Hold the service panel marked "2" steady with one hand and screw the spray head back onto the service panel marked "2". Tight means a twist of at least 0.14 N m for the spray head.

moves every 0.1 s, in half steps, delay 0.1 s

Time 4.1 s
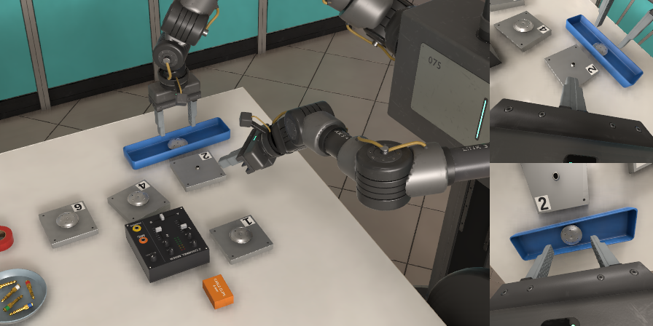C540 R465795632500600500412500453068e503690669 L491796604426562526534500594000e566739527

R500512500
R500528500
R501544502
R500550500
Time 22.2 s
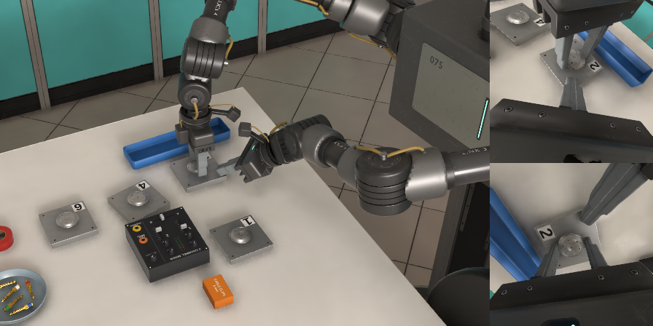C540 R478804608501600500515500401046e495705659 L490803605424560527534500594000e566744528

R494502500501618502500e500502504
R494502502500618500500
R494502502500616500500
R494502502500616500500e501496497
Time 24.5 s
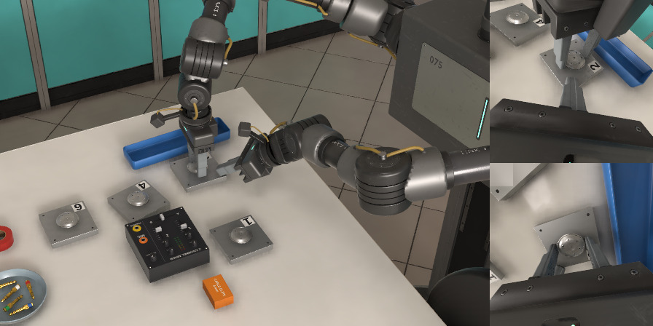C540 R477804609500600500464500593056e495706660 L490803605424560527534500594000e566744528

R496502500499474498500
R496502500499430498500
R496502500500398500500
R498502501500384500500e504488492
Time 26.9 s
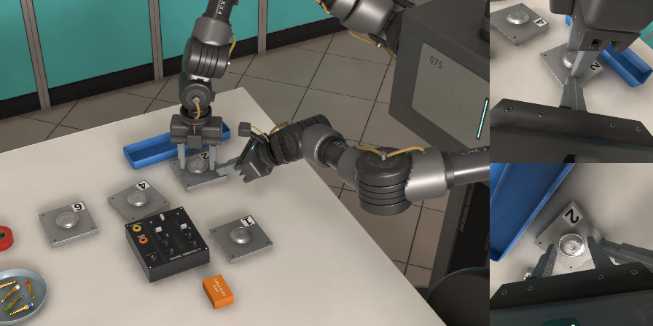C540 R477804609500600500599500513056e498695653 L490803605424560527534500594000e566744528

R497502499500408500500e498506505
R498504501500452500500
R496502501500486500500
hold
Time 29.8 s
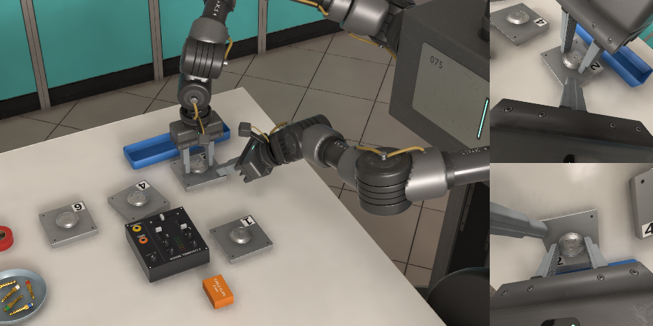C540 R477804609500600500403500474046e495706660 L490803605424560527534500594000e566744528

R496504500500618500500
R496504500500618500500
R496504500500618500500e501498502
R496504501500618500500
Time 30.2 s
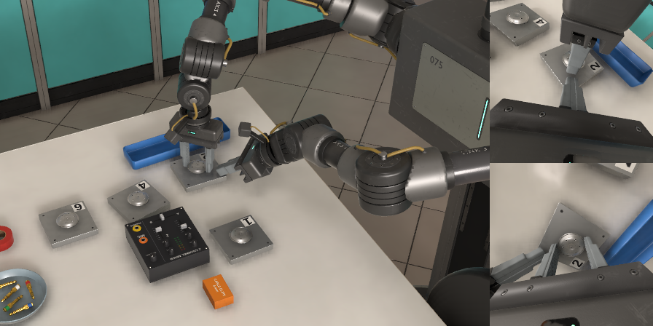C540 R477804609500600500411500545046e495706660 L490803605424560527534500594000e566744528

R496504500500616500500
R496504500500592500500
R496504500500550500500
hold
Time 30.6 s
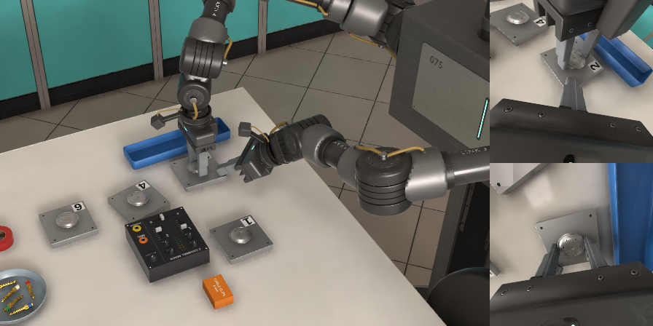C540 R477804609500600500463500593046e495707661 L490803605424560527534500594000e566744528

hold
hold
R496504501500500500511
hold
hold
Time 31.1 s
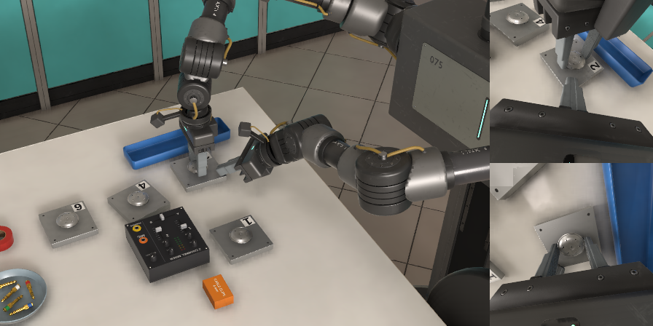C540 R477804609500600500464500593054e495707661 L490803605424560527534500594000e566744528

R497502499
R497502499500474500500
R497502499500430500500
R497502499500396500500
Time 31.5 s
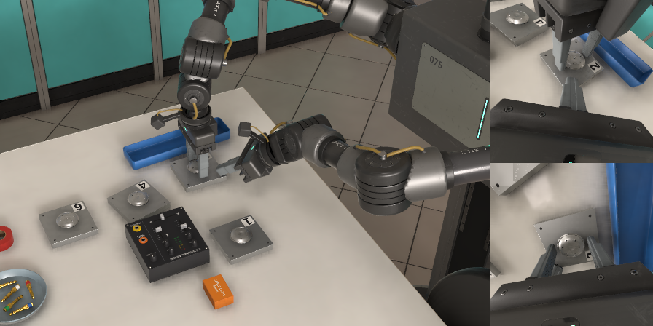C540 R477804609500600500453500588057e495707660 L490803605424560527534500594000e566744528

R497500499500386500500e504486492
R497502499500382500500
R498502501500382500500
R496502500500382500500
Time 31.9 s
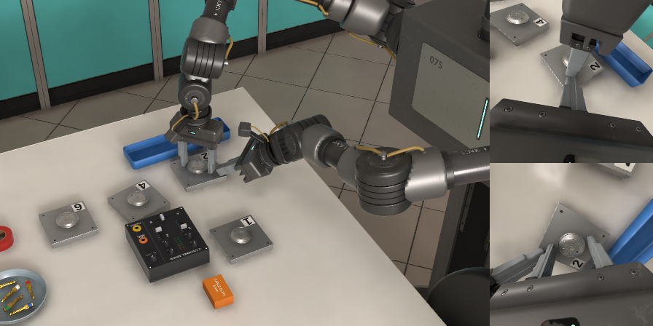C540 R477804609500600500403500526057e495704659 L490803605424560527534500594000e566744528

R497502499500384500500
R496502500500384500500e505486490
R498502501500384500500
R498502501500382500500
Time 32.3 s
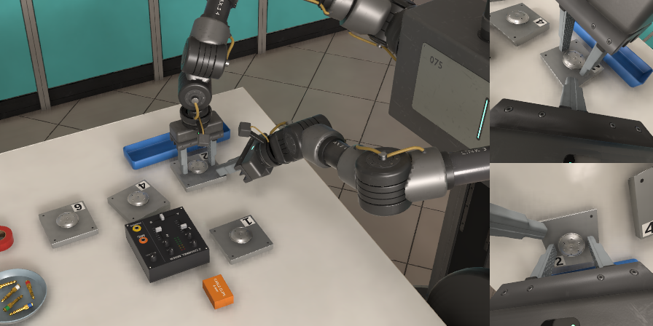C540 R477804609500600500415500447057e497700657 L490803605424560527534500594000e566744528

R496502501500382500500
R496502500502384499500e505484485
R497502499500382500500
R497502499500382500500e500498500
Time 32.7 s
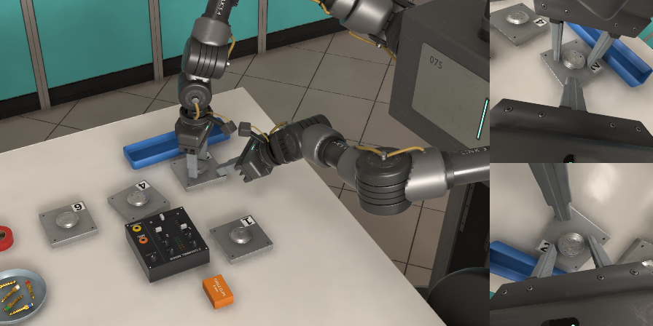C540 R477804609500600500483500402057e498696654 L490803605424560527534500594000e566744528

R498502501500382500500
R496504501500384500500e498506505
R496502501500384500500e499504503
R497504499500382500500
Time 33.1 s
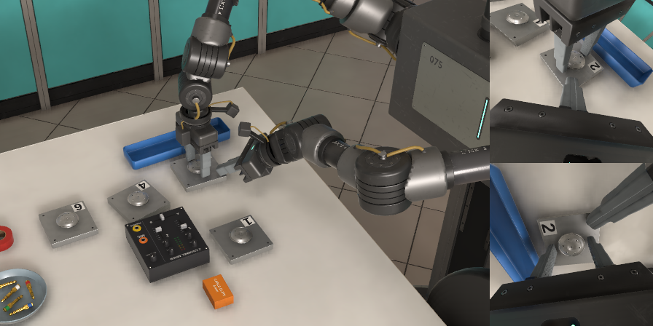C540 R477804609500600500561500421057e498696653 L490803605424560527534500594000e566744528

R497502499500382500500e501498497
R497502499500382500500
R496502501500384500500e498506505
R496502500500408500500
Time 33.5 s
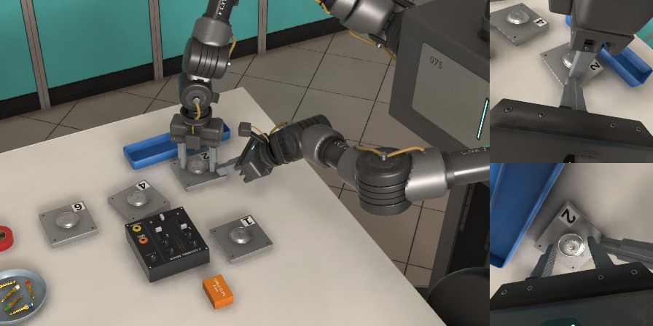C540 R477804609499600500600501503057e498695653 L490803605424560527534500594000e566744528

R496504501500452500500e498508505
hold
hold
R497502499501500497485
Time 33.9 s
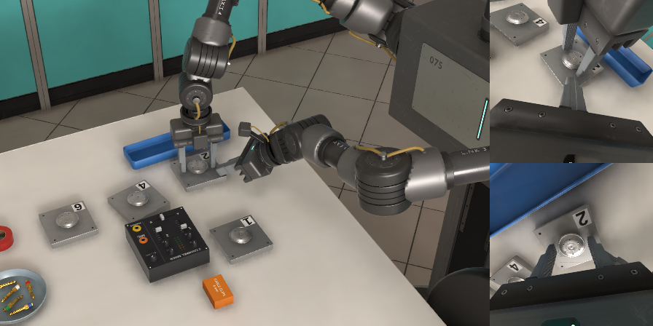C540 R477804609499600500597501524057e498696654 L490803605424560527534500594000e566744528

hold
hold
R498502501500502500500
hold
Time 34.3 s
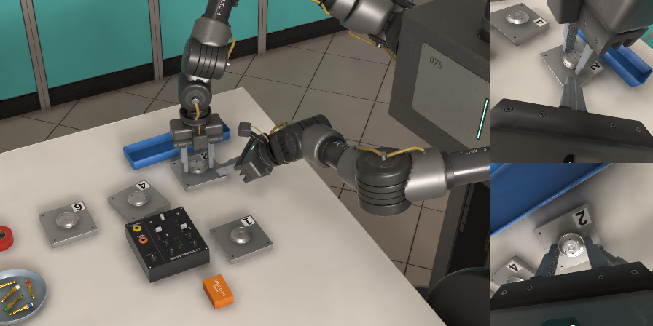C540 R477804609500600500597500524046e498696653 L490803605424560527534500594000e566744528

hold
R496502501500524500494
R496502501500568500500
R496502501500604500500
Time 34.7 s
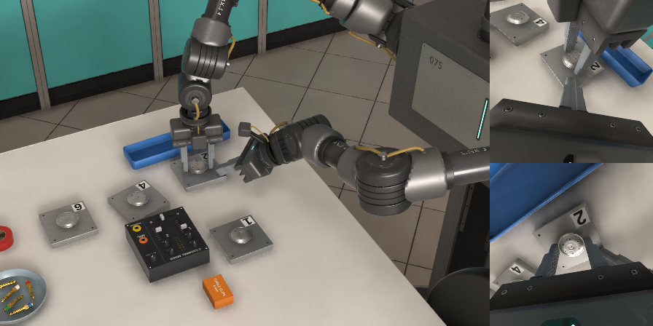C540 R477804609500600500600500503046e498697654 L490803605424560527534500594000e566744528

R498502501500616500500e493520515
R497502499500616500500
R497502499500618500500
R497502499500616500500
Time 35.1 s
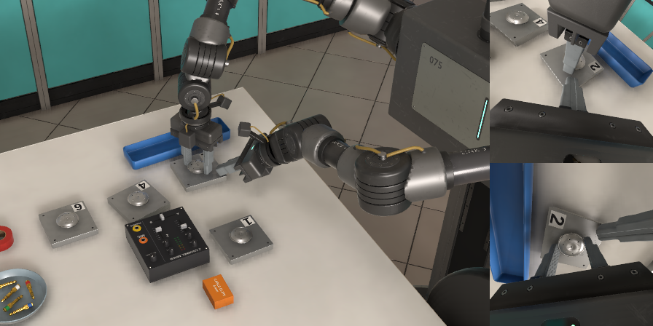C540 R477804609500600500570500428046e496700657 L490803605424560527534500594000e566744528

R497502499500616500500e494520513
R497502499500618500500
R497502499500618500500
R497502499500618500500
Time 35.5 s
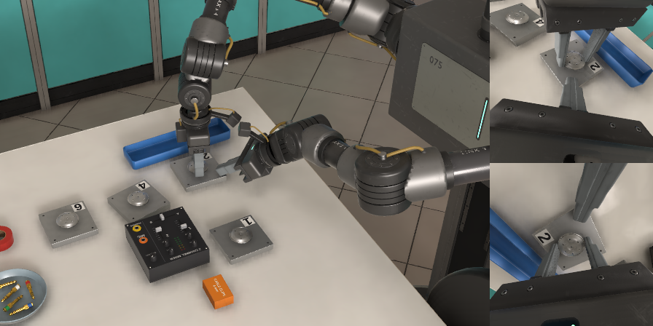C540 R477804609500600500495500400046e495704659 L490803605424560527534500594000e566744528

R497502499500618500500
R497502499500618500500
R497502499499618498500
R497502499499616498500
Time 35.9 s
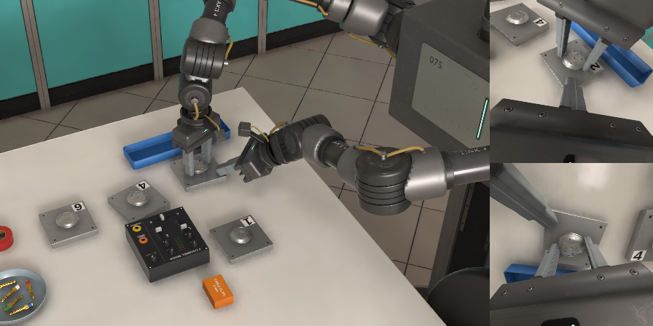C540 R477804609500600500422500437046e495706660 L490803605424560527534500594000e566744528

R497502499500618500500e501494497
R497502499500618500500
R497502499500616500500
R497502499500616500500e500498500
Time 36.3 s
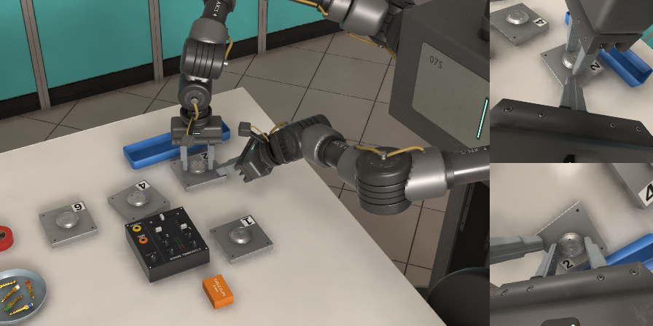C540 R477804609500600500400500506046e495706660 L490803605424560527534500594000e566744528

R497502499500618500500
R497502499500618500500
R496502500500616500500
R496502500500592500500
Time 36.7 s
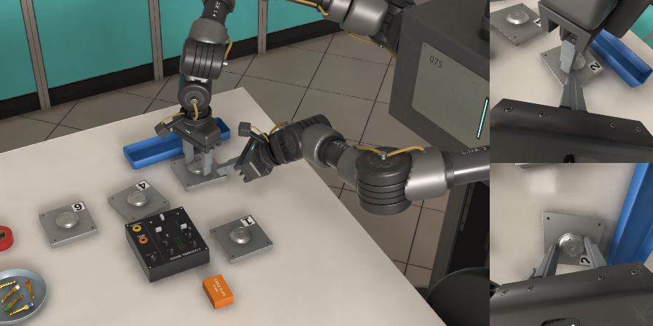C540 R477804609500600500445500583046e495707660 L490803605424560527534500594000e566744528

R496502500498550501500
hold
hold
hold
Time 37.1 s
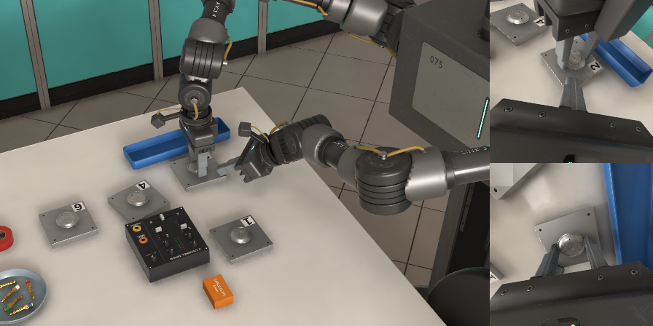C540 R477804609500600500464500593046e494708661 L490803605424560527534500594000e566744528

R496502500500498500510
hold
hold
hold
hold
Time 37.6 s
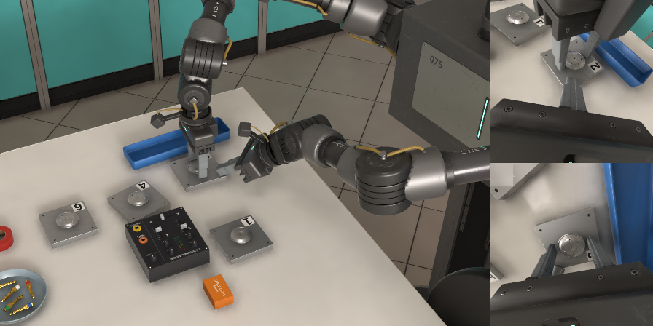C540 R477804609500600500464500593056e494708661 L490803605424560527534500594000e566744528

hold
R498502501500478500500
R497502499500438500500
R497502499502404499500
R498504501502388499500
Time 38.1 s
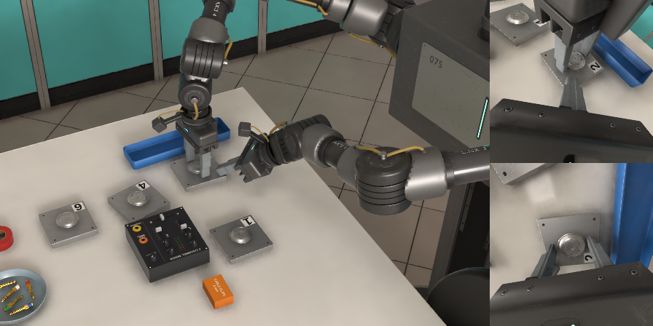C540 R477804609499600500432500573056e495706660 L490803605424560527534500594000e566744528

R498502501500382500500
R498502501499382498500
R496502500500384500500e505486490
R496502500500384500500
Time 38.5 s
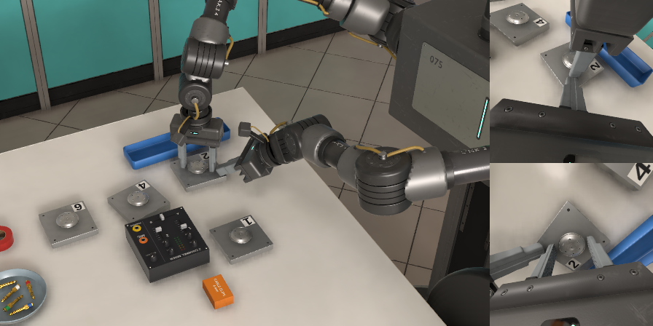C540 R478804609500600500400500509056e496703658 L490803605424560527534500594000e566744528

R497502499500382500500
R497502499502382499500
R498502501502382499500e504486488
R496502501500382500500
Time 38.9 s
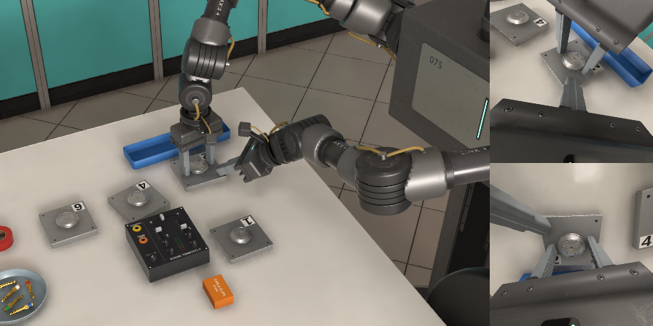C540 R477804609500600501426500432056e497699656 L490803605424560527534500594000e566744528

R496502500500384500500
R496502501500384500500
R497502499500382500500e502494495
R497502499500382500500e501500502
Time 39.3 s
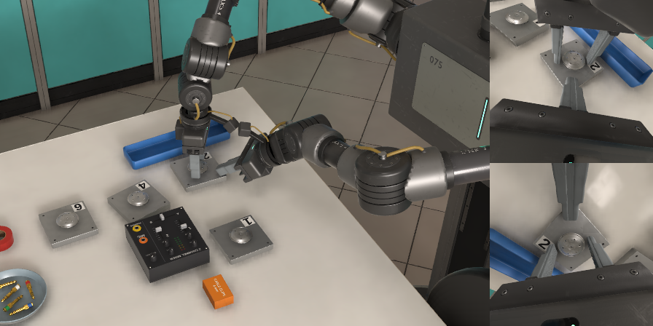C540 R477804609500600500511500401056e498696653 L490803605424560527534500594000e566744528

R498504501500384500500e500500500
R496502501500382500500e499502503
R497502499500382500500
R497502499502382499500e500502500
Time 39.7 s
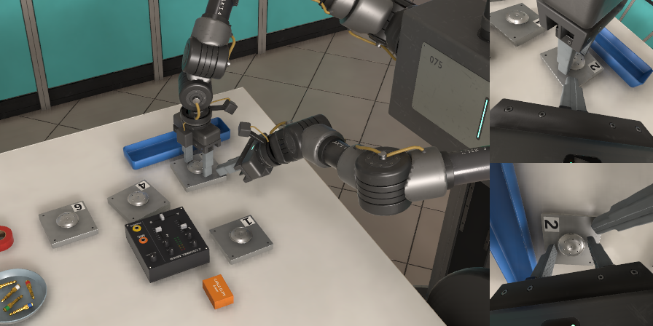C540 R477804609500600500581500441056e498696653 L490803605424560527534500594000e566744528

R497502499502386499500
R496502501499390498500e499502503
R496502501499414498500e497506510
R496504501500456500500
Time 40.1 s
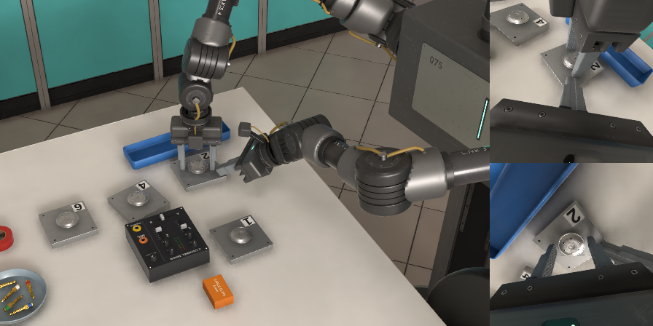C540 R477804609500600500599500512056e498696654 L490803605424560527534500594000e566744528

R498504501500488500500
R497502499
R497502499500500500481
hold
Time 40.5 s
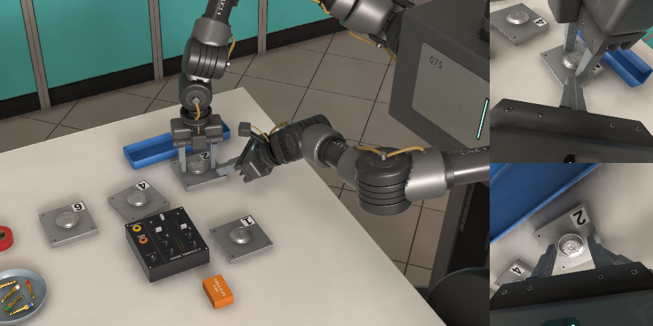C540 R477804609500600500598500517056e498696654 L490803605424560527534500594000e566744528

hold
hold
hold
hold
R496502500500524500500
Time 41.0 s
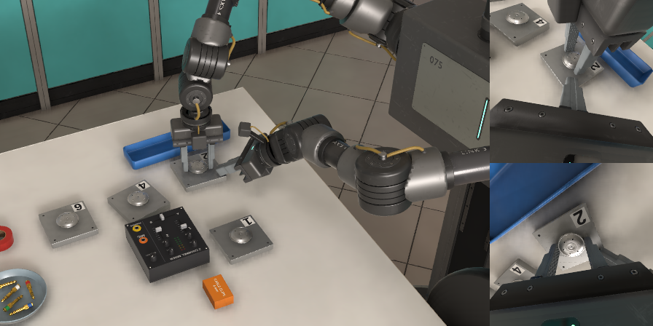C540 R477804609500600500598500518046e498696654 L490803605424560527534500594000e566744528

R496502500500566500500
R496502500500598500500e493518511
R497502499500608500500
R497502499500608500500
